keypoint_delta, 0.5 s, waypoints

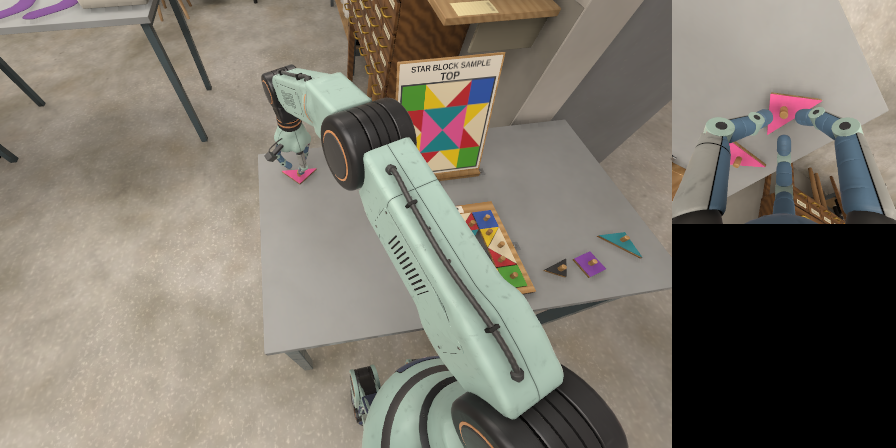R -111 666 583, 1 100 0, -48 1 88, 31, tips 0 -23 147, 21 12 146, -20 12 147. Base. Head -8 60. Camera 722, 0 87 50, 100 0 0

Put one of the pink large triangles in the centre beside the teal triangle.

R500529500490501519510500481t500513500i492496501m510494500 B500500500
